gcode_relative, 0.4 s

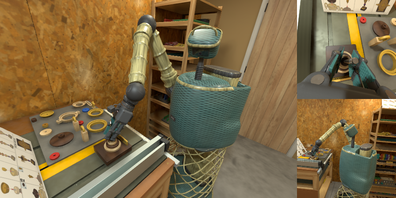R 629 142 987, 54 4 -84, 6 -100 -1, 25. Base. Camera 658 668 1401, -34 -84 -41, -93 36 4

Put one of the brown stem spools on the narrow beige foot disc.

G91 G1 X0.5 Y0.0 Z-2.0 A0.0 B0.0 C0.0 S37.0
